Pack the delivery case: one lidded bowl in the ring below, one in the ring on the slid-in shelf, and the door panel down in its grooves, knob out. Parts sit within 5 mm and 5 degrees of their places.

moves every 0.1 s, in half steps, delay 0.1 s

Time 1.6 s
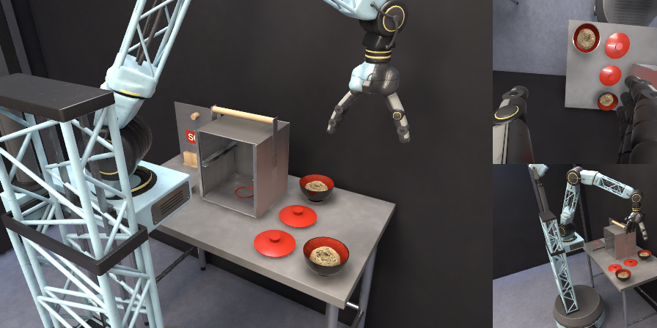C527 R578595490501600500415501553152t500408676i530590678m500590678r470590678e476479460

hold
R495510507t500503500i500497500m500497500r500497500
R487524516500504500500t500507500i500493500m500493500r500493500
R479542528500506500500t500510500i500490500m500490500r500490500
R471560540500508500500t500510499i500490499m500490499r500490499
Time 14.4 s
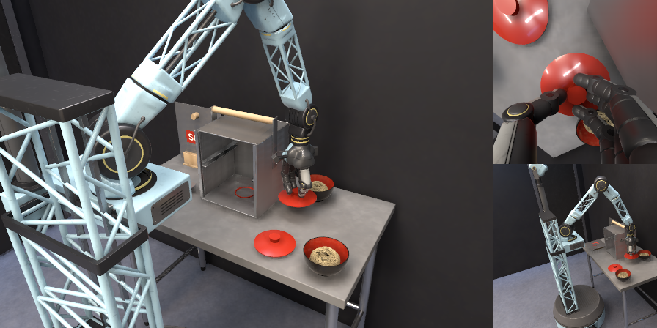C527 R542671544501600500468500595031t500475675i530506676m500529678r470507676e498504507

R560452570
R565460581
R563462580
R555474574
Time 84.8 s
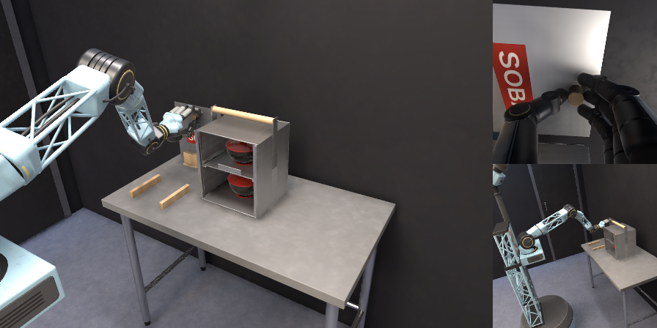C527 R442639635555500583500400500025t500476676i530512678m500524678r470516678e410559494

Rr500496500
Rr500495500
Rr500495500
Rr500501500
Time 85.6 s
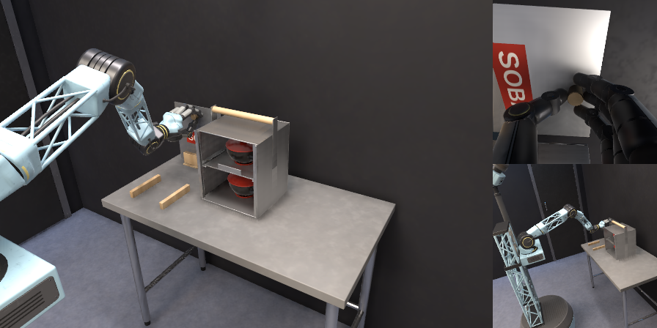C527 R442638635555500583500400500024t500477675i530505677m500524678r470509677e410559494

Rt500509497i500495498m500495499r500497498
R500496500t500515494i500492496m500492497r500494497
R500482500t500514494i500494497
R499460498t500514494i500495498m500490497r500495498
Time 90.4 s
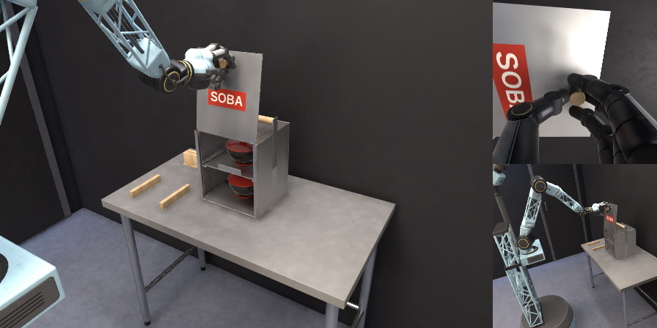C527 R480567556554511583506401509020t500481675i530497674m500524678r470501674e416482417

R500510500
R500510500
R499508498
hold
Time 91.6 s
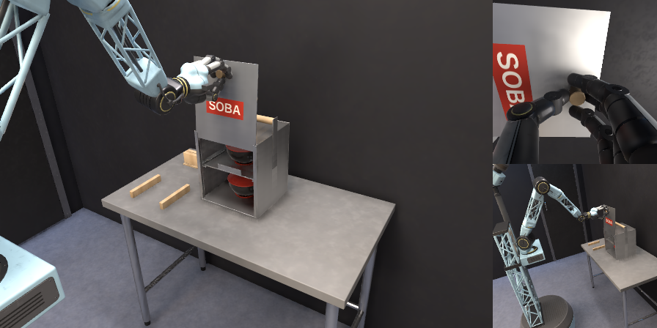C527 R477575552555503584502400502020t500480675i530497674m500524678r470501674e420485420

R490586485511500494500
R495600494505500496500e569568552
R497604497e569574552
R499604498
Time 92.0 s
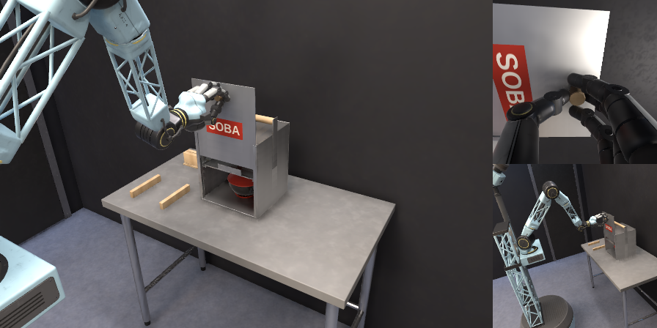C527 R475594549555496584498400496020t500480675i530497674m500524678r470501674e432496430

R499604498
R498604501
R500602500
R497596500t500510497m500485495
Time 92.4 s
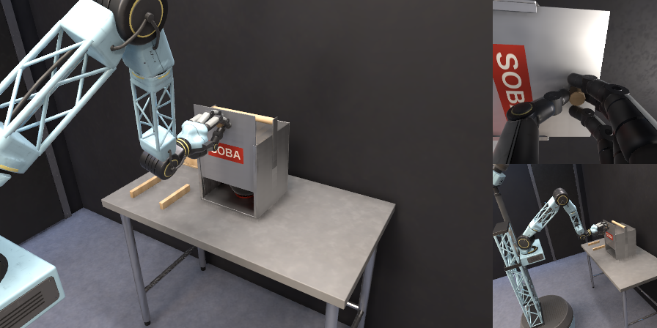C527 R475617549555496584498400496020t500480675i530497674m500524678r470501674e444513441

R499588498
R499568498e530564524
R500548500
R499534498
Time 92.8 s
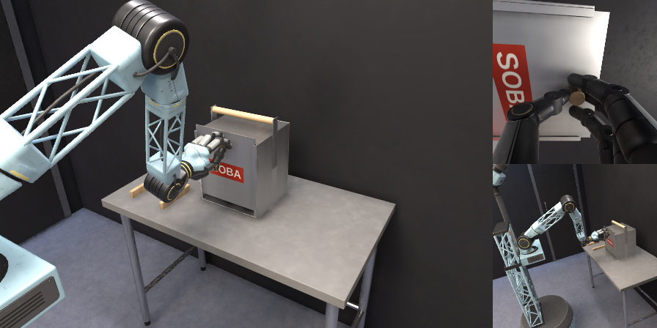C527 R475634549555496583498400496021t500480675i530497674m500524678r470501674e451529450

R497526500
R500516500
R500504500
hold
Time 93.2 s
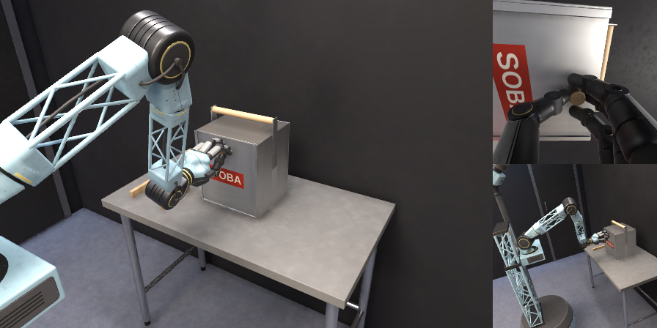C527 R475639549555496584498400496020t500481675i530497674m500524678r470501674e454534452

hold
R499500498t500508497i500499500m500488496r500499500
Rt500502499m500496499
R497500497t500499500i500501500m500500501r500501500
Rm500501500
R497500497t500499500i500502500r500502500
R497500497t500499500i500502500m500500499r500502500
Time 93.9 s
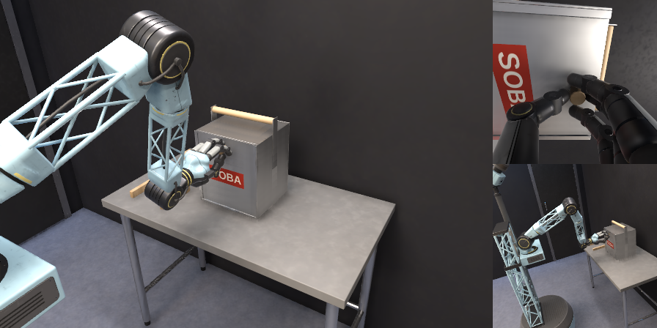C527 R475639548555496584498400496024t500479675i530497674m500526679r470501674e454534452

Rt500497500i500504500m500502499r500504500
R497500497t500493500i500511502m500506499r500511502
R493500488t500489500i500519503m500509499r500520503
R484498477t500487500i500519502m500510500r500524503
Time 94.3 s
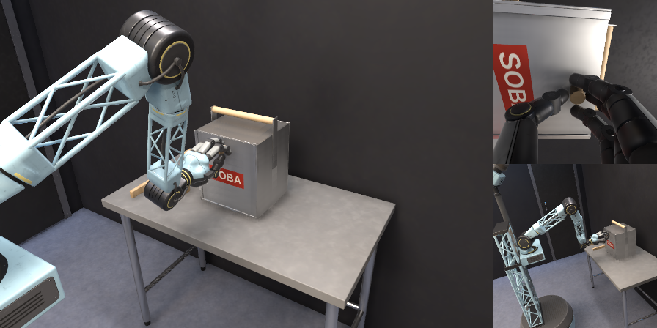C527 R474639548555496584498400496029t500477675i530501674m500529678r470505675e454534452

R473498460t500487500i500524502m500511500r500521502
R464498447i500520501m500507500r500515501
R459500441t500496500i500514501m500503500
R460500442m500499500
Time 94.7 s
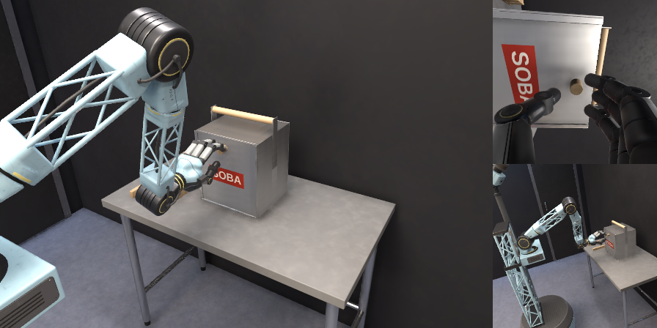C527 R469639540555496584498400497055t500463675i530527677m500540678r470531678e453532451

R469500453t500501500
R479500468i500502500m500497500
R489500483m500497500
Rt500501500m500497500
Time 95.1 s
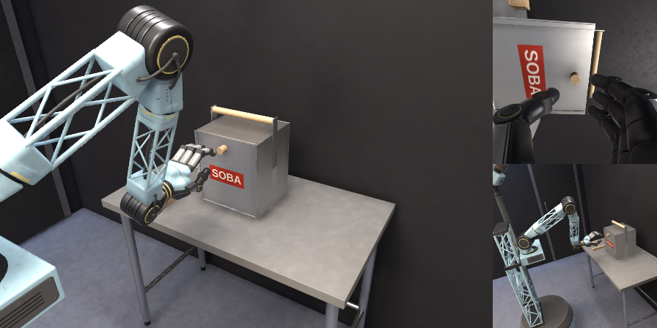C527 R462639530555496584498400497055t500462675i530534678m500540678r470534678e453532450

Rm500497500
Rm500497500
hold
hold
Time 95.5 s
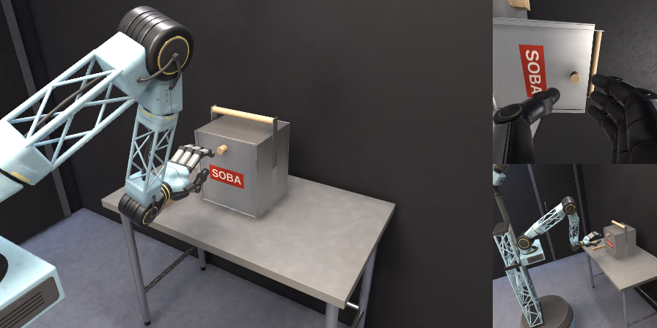C527 R462639529555496584498400496050t500463675i530535678m500536678r470534678e453532450

Rm500499500
hold
hold
hold
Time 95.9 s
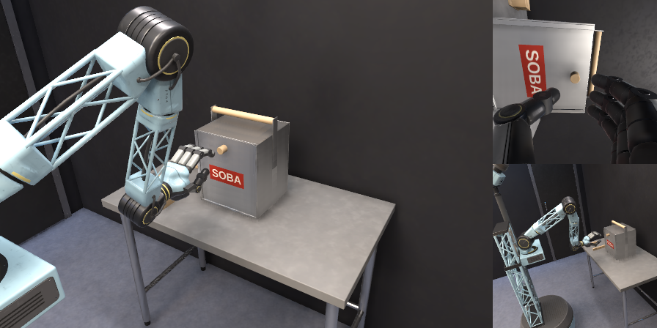C527 R462639529555496584498400496049t500463675i530535678m500535678r470534678e453532450

done
